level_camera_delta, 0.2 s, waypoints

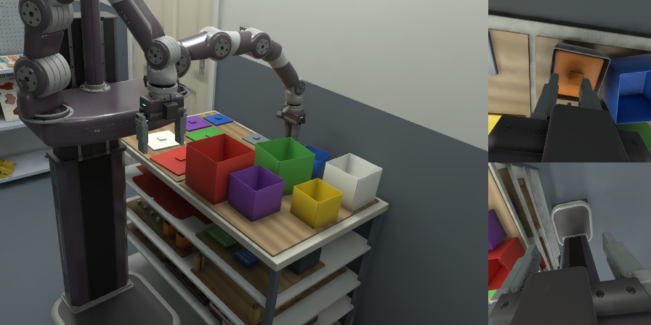R -159 481 993, 0 100 0, -75 0 -67, 94. L 263 730 1662, 9 99 7, 61 0 -79, 33. Base. Camera 1619, 4 46 89, 100 -9 0

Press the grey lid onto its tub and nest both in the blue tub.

R500500500500500500500 L474493531501498499500 B500500500
